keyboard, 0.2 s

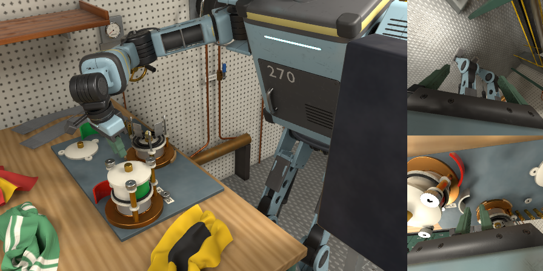R -247 562 882, 18 97 16, -69 1 73, 20. L 369 779 803, -26 95 15, -88 -30 37, 110. Base. Camera 1487, -1 51 86, 100 3 0

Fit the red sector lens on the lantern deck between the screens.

R> a16 f16 s25 i2 e15 l3
